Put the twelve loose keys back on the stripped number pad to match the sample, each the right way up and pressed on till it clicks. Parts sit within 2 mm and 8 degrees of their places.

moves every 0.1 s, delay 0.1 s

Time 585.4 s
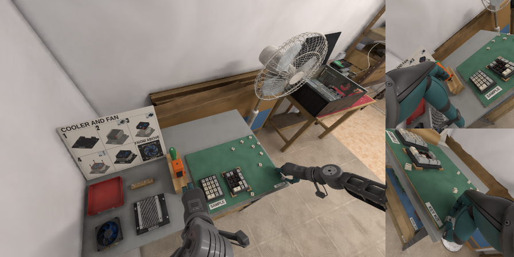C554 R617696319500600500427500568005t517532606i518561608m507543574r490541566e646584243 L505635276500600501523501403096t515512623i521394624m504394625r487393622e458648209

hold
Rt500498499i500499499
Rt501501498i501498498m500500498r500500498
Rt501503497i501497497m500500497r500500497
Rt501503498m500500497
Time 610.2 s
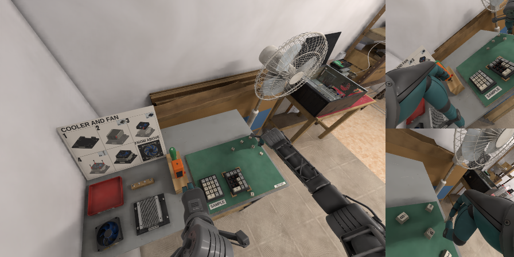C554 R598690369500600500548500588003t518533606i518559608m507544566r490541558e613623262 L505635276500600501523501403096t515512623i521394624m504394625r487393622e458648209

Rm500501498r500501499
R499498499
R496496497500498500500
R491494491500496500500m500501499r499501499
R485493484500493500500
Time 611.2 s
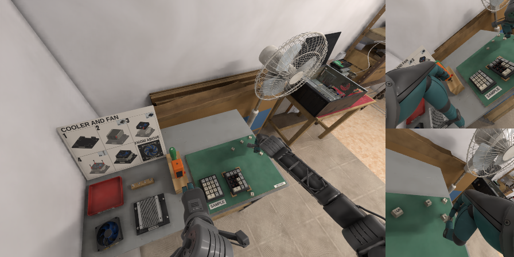C554 R585686356500600500529500596004t518533606i518559608m507545563r489543556e621622253 L505635276500600501523501403096t515512623i521394624m504394625r487393622e458647209

R466501464499484500500
R466501465499483500500
R466501465499483500500
R465501465500484501500
R465500465500484501500
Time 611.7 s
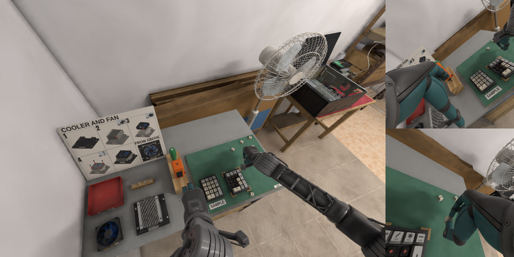C554 R567687337501600500499500600004t518533606i518559608m507545563r489543556e627620246 L505635276500600501523501403096t515512623i521394624m504394625r487393622e458648209

R468501466499484500500
R470501468499485500500e504497498
R474502474500488500500
R481502481500491500500
R488502488499494500500
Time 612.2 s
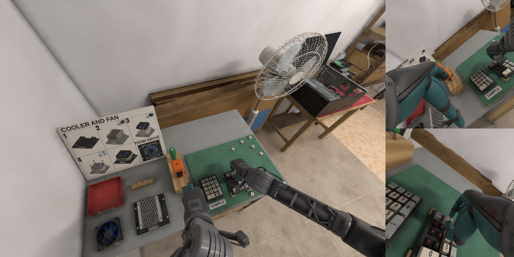C554 R551687320500600500473500596004t518533606i518559608m507545563r489543556e629619243 L505635276500600501523501403096t515512623i521394624m504394625r487393622e458648209

R494502494
R498501498500499501500
hold
hold
hold
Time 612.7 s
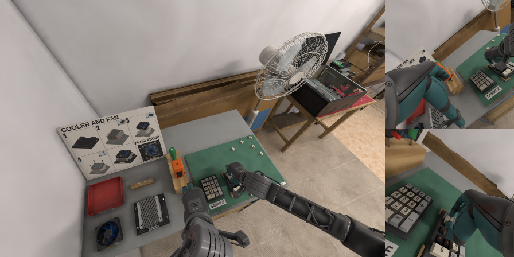C554 R548687317500600500468500595004t518533606i518559608m507545563r489543556e629619243 L505635276500600501523501403096t515512623i521394624m504394625r487393622e458648209

R500502500
R500503500
R499505500
R499505500500501500500
R499505500
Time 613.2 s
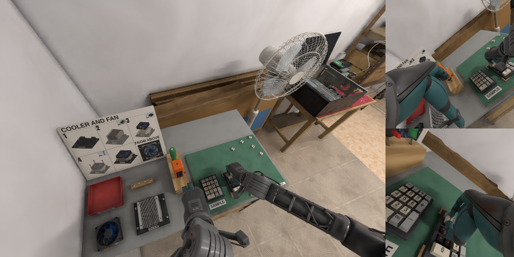C554 R548688317500600500468500595004t518533606i518559608m507545563r489543556e629620242 L505635276500600501523501403096t515512623i521394624m504394625r487393622e458648209

R500504500
hold
hold
hold
Rt500501499i500497498
Rt499500500i500499500
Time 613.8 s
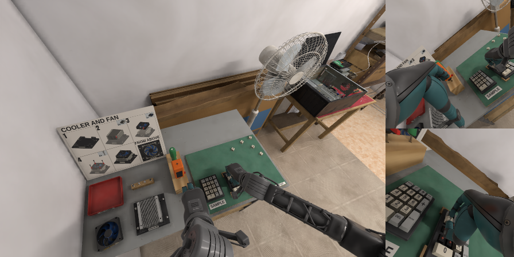C554 R547690317500600500469500595004t518533606i518559608m507545563r489543556e628621242 L505635276500600501523501403096t515512623i521394624m504394625r487393622e458648209

Rt500498500i500502500
Rt500495501i500504500
Rt500496500
Rt500498500i499504500m500499504r500499503
Rm500499506r501498506
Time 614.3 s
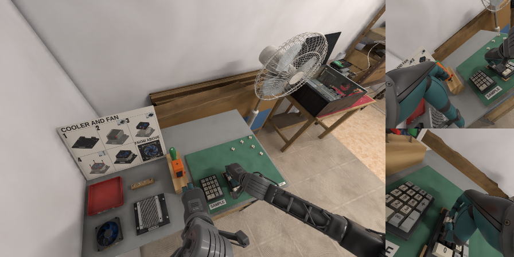C554 R547690317500600500469500595010t518529607i518563608m507545563r489543556e628621242 L505635276500600501523501403096t515512623i521394624m504394625r487393622e458648209

Rr501498507
Rm499500506r500499506
Rm499500505r500499504
R500499500m500499505r500500503
R500497500r500500502
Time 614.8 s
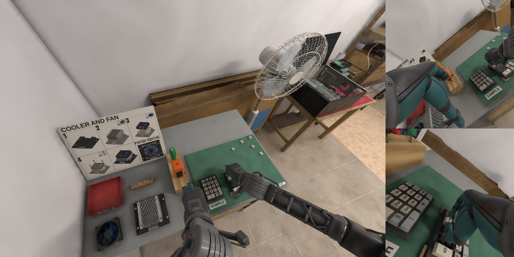C554 R547690317500600500469500595011t518529606i517565608m506544571r490541564e628621242 L505635276500600501523501403096t515512623i521394624m504394625r487393622e458648209

R501496498499500499500r500500501
R503497494498500499500
R503499491497500499500
R503501491496500499500
R502503494497500499500
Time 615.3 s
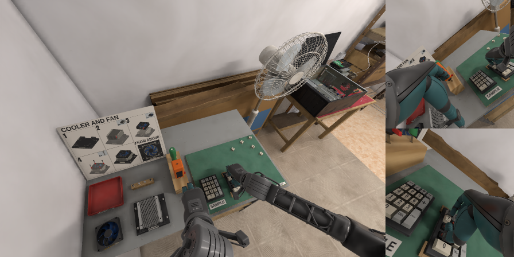C554 R548689315501600498469503595010t518529606i517565608m507543574r490540566e629619242 L505635276500600501523501403096t515512623i521394624m504394625r487393622e458648209

R501505497
R500507499
R500506500
R500505499
hold
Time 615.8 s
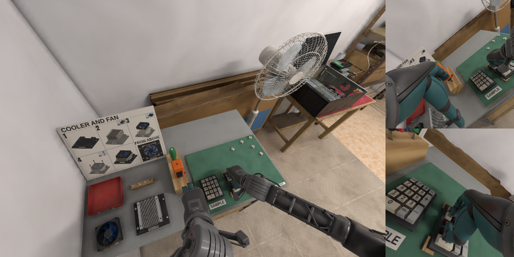C554 R549690314501600495469505595010t518529606i518564607m507543574r490540566e629619242 L505635276500600501523501403096t515512623i521394624m504394625r487393622e458648209

hold
R500500498
R501495499i500502503
R502491505499504500500
R504488516500509500500i500500501
R507491532501518500500i500499499
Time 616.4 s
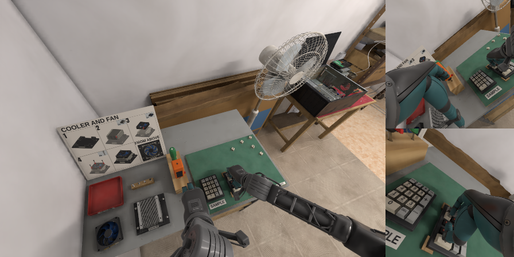C554 R549688314501600495471505595010t518529606i518566609m507543574r490540566e629619242 L505635276500600501523501403096t515512623i521394624m504394625r487393622e458648209

R511496547502526500500
R514499557503532500500e465525519
R516499563503535500500e458523526
R516499563503536500500e454520530
R514500558503533499500e453514532
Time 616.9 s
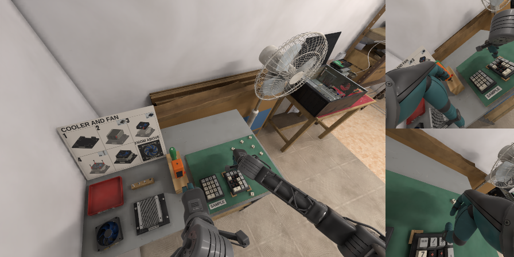C554 R555687338499600497517503599010t518529606i518565608m507543574r490540566e615629250 L505635276500600501523501403096t515512623i521394624m504394625r487393622e458648209

R511504544502525499500
R508508529502517499500
R505510514501509499500
R501508505
R500504501
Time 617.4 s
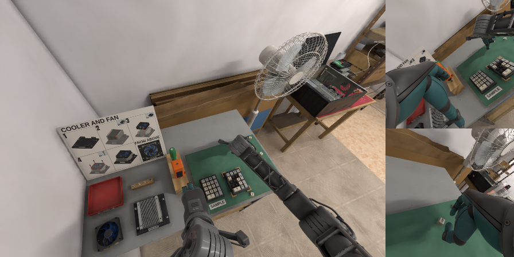C554 R564690350499600499555501583010t518529606i518565608m507543574r490540566e600633253 L507635269500600501521501402096t515512623i521394624m504394625r487393622e459648203

hold
hold
hold
R499503502
R497506503
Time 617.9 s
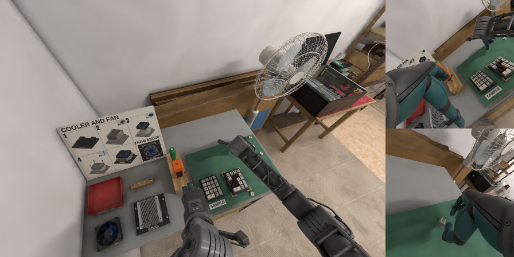C554 R560691358500600500554500584010t518529606i518565608m507543574r490540566e598633261 L505635276500600501523501403096t515512623i521394624m504394625r487393622e458648209

R496509503500499500500
R497511502
R498511501
R499508501
R500504501
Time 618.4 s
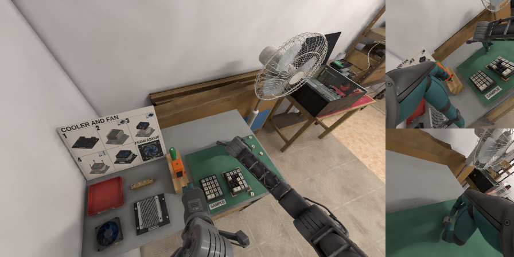C554 R559696359500600499553501585010t518529606i518565608m507543574r490540566e595634262 L505635276500600501523501403096t515512623i521394624m504394625r487393622e458648209

hold
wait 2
Rt500505500i500495500
hold
Ri501495500
Rt500502500i501495500
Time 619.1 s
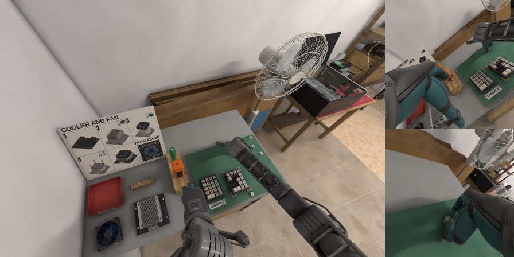C554 R559696359500600500553500585005t518532607i518561608m507543574r490540566e595634262 L505635276500600501523501403096t515512623i521394624m504394625r487393622e458648209

Ri501495500
Rt500498499i500498499
Rt500502498i500497497m500500498r500500498
Rt500503497i500497497m500500497r500500497
Rt501505498i501496498m500500497
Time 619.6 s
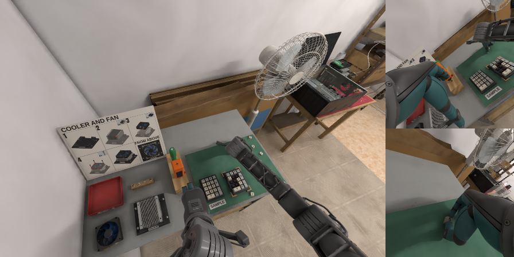C554 R559696359500600500553500585004t518532606i518558608m507543574r490540566e595634262 L505635276500600501523501403096t515512623i521394624m504394625r487393622e458648209

Ri501495498m500500497r500500497
R500498500t500504498m500500497r500500497
R500495500i501494497m500500497
R500491500m500500497r500500497
R500488500
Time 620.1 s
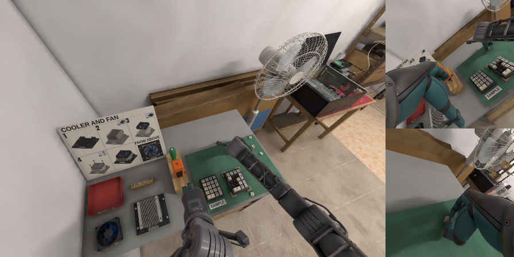C554 R559695359500600500553500585003t518533606i518559608m507543568r490540561e595634262 L505635276500600501523501403096t515512623i521394624m504394625r487393622e458648209

R499487500m500500497r500501497
R500490500
R499493500
Rm500501498r500501499
hold
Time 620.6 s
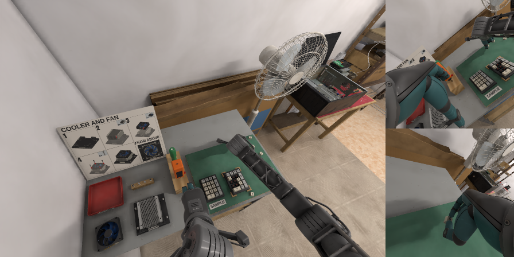C554 R559690359500600500553500585003t518533606i518559608m507543565r490541557e596633262 L505635276500600501523501403096t515512623i521394624m504394625r487393622e458648209

hold
R500498498500499500500m500501499r500501499
R500496494500497500500
R499494486500492500500
R498494476500487500500
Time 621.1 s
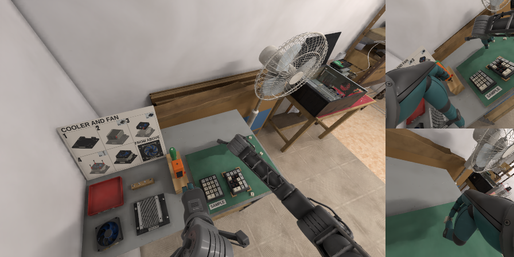C554 R559689358500600500550500586004t518533606i518559608m507545563r490543556e597633262 L505635276500600501523501403096t515512623i521394624m504394625r487393622e458648209

R496494464500480500500e537493477
R494496454500475500500e544487473
R494498448499471500500
R493500446499470500500
R494501447499470500500
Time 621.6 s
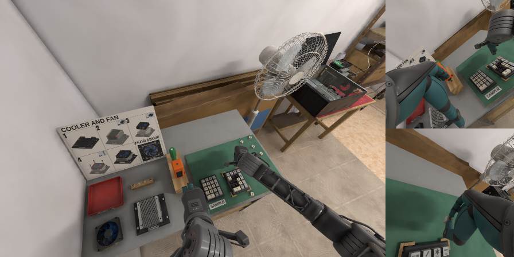C554 R556686337500600500512500599004t518533606i518559608m507545563r490543556e616629250 L505635276500600501523501403096t515512623i521394624m504394625r487393622e458648209

R494501450499472500500
R495502459499477500500
R496503469499482501500
R498503481499489501500
R500502491500494500500
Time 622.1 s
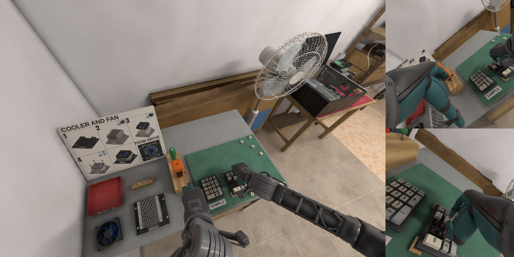C554 R554687315500600500471500596004t518533606i518559608m507545563r490543556e632616241 L505635276500600501523501403096t515512623i521394624m504394625r487393622e458648209

R499502497
hold
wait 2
R500501501
R500503501
R500505501
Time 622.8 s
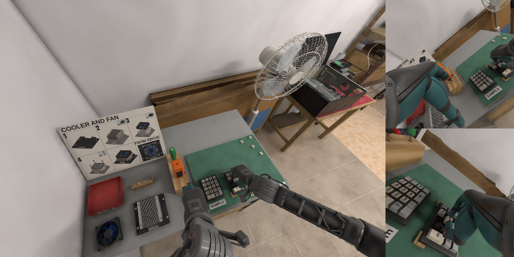C554 R554687314500600500468500595004t518533606i518559608m507545563r490543556e633615240 L505635276500600501523501403096t515512623i521394624m504394625r487393622e458648209

R500506501500499500500
R500505500
R500504500
hold
R500501500
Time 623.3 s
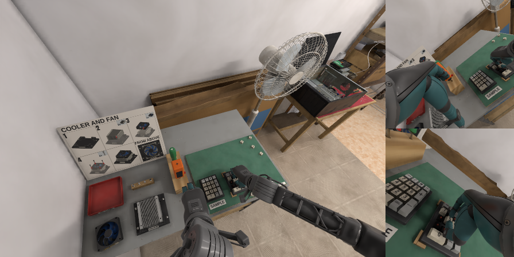C554 R554690314500600500467500594004t518533606i518559608m507545563r490543556e633616240 L505635276500600501523501403096t515512623i521394624m504394625r487393622e458648209

hold
hold
Rt500502499i501497499
Rt501500500i500499500
Rt500498500i500502500
Rt500495502i499505500
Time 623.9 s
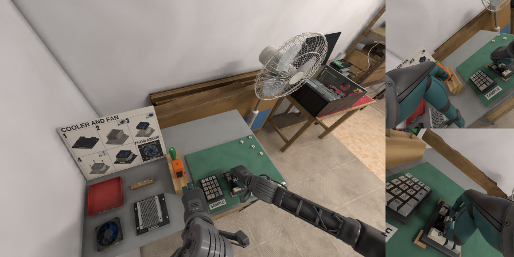C554 R554690314500600500467500594004t518533607i519559609m507545563r490543556e633616240 L505635276500600501523501403096t515512623i521394624m504394625r487393622e458648209

Rt499496501i499506500m500500501r500500501
Rt499498500m500499505r500498505
Ri500502499m500498507r500499505
Rm500498508r500499505
Rm500500506r500499505
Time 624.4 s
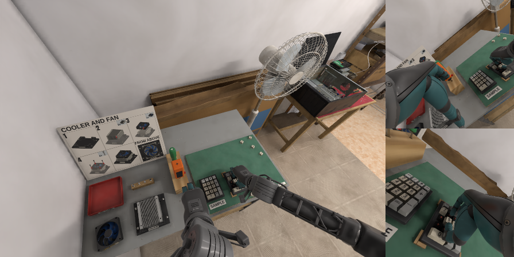C554 R554690314500600500467500594010t517529607i518565608m507543568r490542560e633616240 L505635276500600501523501403096t515512623i521394624m504394625r487393622e458648209

Rm500500504r500499505
R500499500
R500496500m500500502
R501495498499500500500
R503497494498500500500
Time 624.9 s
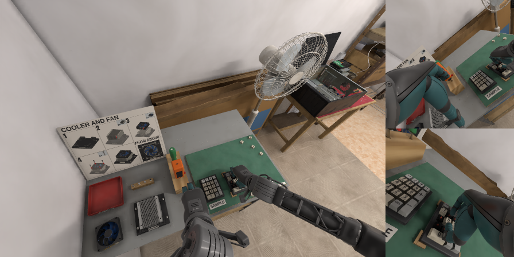C554 R554689314500600500467500594010t517529607i518565607m507543574r490541566e633615240 L505635276500600501523501403096t515512623i521394624m504394625r487393622e458648209

R504499491497500499500
R503500490496500499500
R502502493497500499500
R501506497
R501507499
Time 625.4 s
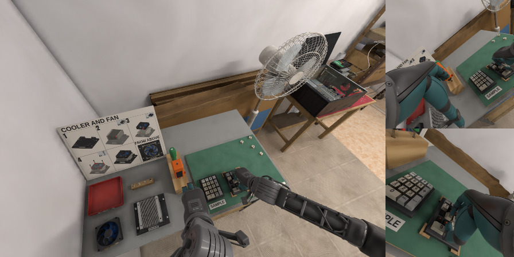C554 R555689310502600495467505594010t517529607i518565607m507543575r490541566e635613240 L505635276500600501523501403096t515512623i521394624m504394625r487393622e458648209

R500506500
Ri499500501
Ri499501502
hold
Ri499502503
Rt500501499
R500501498i499503503
R501497498
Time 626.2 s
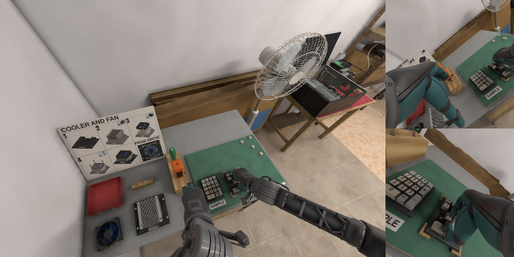C554 R558690303501600496469504595009t517529606i518563607m507543575r490541566e636614230 L507636269500600501521501402096t515512623i521394624m504394625r487393622e459648203

R502493497499503500500
R504489497499509500500i499502501e503496499
R506490496500518501500i500499499e500502493
R508495493501530502500e494515485
R510499490501540503500
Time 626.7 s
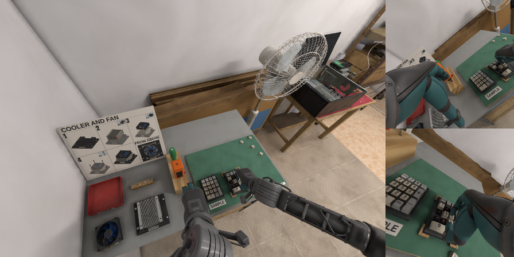C554 R560687301500600495487505599010t517530606i517566609m507543575r490541566e637613229 L507635269500600501521501402096t515512623i521394624m504394625r487393622e459648203

R512500489502547503500
R514500488503549503500
R515501487503550502500
R515500487504550501500e463533480
R515500488504550501500e460531485
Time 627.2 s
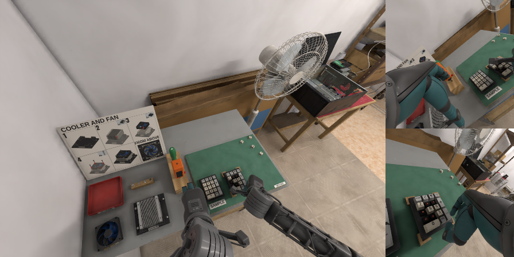C554 R564686303493600502564503577009t517530606i517565608m507543575r490541566e624628226 L505635276500600501523501403096t515512623i521394624m504394625r487393622e458648209

R513500488503549500500e458529489
R512501489503547500500e455527493
R509503491503540499500e461520495
R507508493502529499500e471514497
R505509496501518499500e482508499
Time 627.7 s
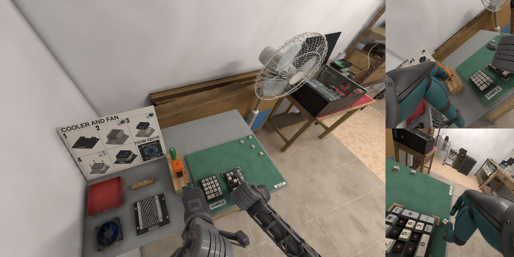C554 R571687298498599512600501508009t517530606i517565608m507543575r490541566e604642219 L505635276500600501523501403096t515512623i521394624m504394625r487393622e458648209

R503509498
R501506499
R500503499500500500500
R500501500
hold
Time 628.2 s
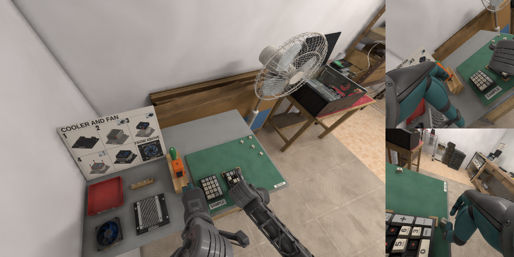C554 R572690297500599512600500497009t517530606i517565608m507543575r490541566e599644218 L505635276500600501523501403096t515512623i521394624m504394625r487393622e458648209

hold
R501502502
R502504503
R503506504
R503507503500499500500
R501509502
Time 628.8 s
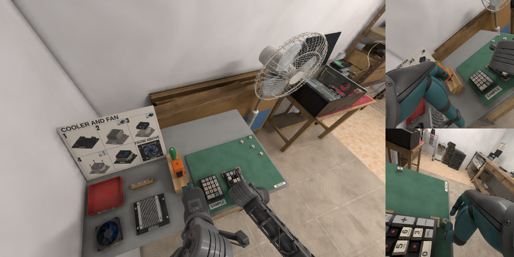C554 R573692298500599512600500497009t517530606i517565608m507543575r490541566e599644219 L505635276500600501523501403096t515512623i521394624m504394625r487393622e458648209

R501509501
R500507500
R500505500
hold
hold
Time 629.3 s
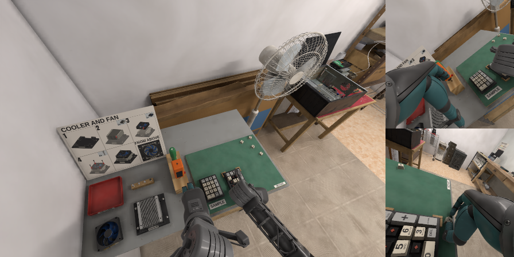C554 R573696298500599512600500498009t517530606i517565608m507543575r490541566e599644219 L505635276500600501523501403096t515512623i521394624m504394625r487393622e458648209

hold
Rt500504501i501494500
hold
Ri501494499
Rt500502500i500494500
Rt500498499i500498499
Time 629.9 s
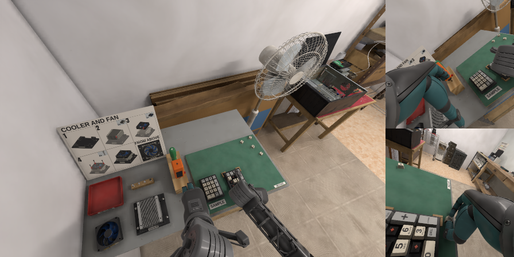C554 R573696298500599512600500498004t517533607i518560608m507543575r490541566e599644219 L505635276500600501523501403096t515512623i521394624m504394625r487393622e458648209

Rt501501498i501496498m500500498r500500499
Rt501503497i501496496m500500497r500500497
Ri501497498m500500497
Rt500505498i501495498m500500497r500500497
Ri501494498m500500497r500500497
